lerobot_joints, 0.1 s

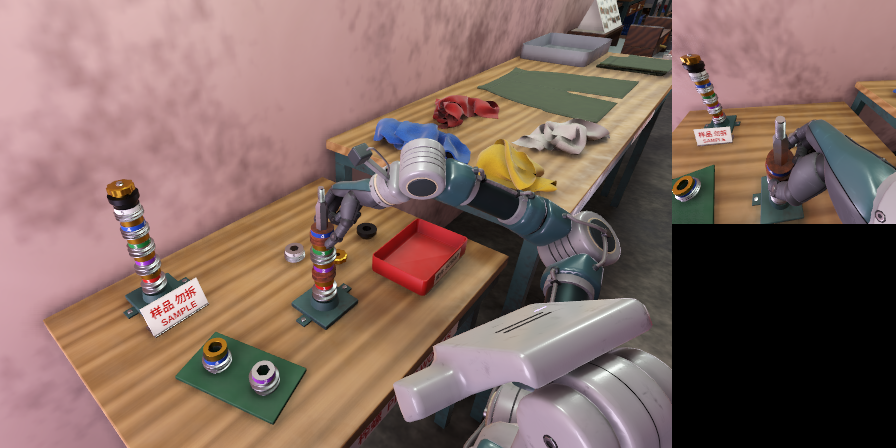R joints -16 100 53 117 92 -74 80, 475 -281 184, 29 49 -82, 86 -51 1, 28, tips 15 18 124, 15 77 125, 7 44 74, -10 41 66, -21 39 59. Torso joints 339. Camera 96 197 619, 49 -66 -56, -81 -59 -1
{"j1.pos": -16.2, "j2.pos": 100.0, "j3.pos": 52.7, "j4.pos": 117.4, "j5.pos": 91.6, "j6.pos": -74.0, "j7.pos": 79.8, "grip.pos": 29, "thumb_x.pos": 15.0, "thumb_y.pos": 17.8, "thumb_z.pos": 124.4, "index_x.pos": 14.7, "index_y.pos": 77.0, "index_z.pos": 125.1, "middle_x.pos": 6.5, "middle_y.pos": 43.6, "middle_z.pos": 74.2, "ring_x.pos": -9.7, "ring_y.pos": 40.6, "ring_z.pos": 66.0, "little_x.pos": -21.4, "little_y.pos": 38.8, "little_z.pos": 59.4, "t1.pos": 338.9}

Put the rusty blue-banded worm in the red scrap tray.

{"j1.pos": -16.2, "j2.pos": 100.0, "j3.pos": 52.7, "j4.pos": 117.4, "j5.pos": 91.6, "j6.pos": -74.0, "j7.pos": 79.8, "grip.pos": 12, "thumb_x.pos": 17.0, "thumb_y.pos": 41.4, "thumb_z.pos": 118.8, "index_x.pos": 17.8, "index_y.pos": 51.0, "index_z.pos": 118.6, "middle_x.pos": 6.5, "middle_y.pos": 43.7, "middle_z.pos": 71.2, "ring_x.pos": -9.7, "ring_y.pos": 40.6, "ring_z.pos": 63.0, "little_x.pos": -20.9, "little_y.pos": 39.3, "little_z.pos": 56.9, "t1.pos": 338.9}
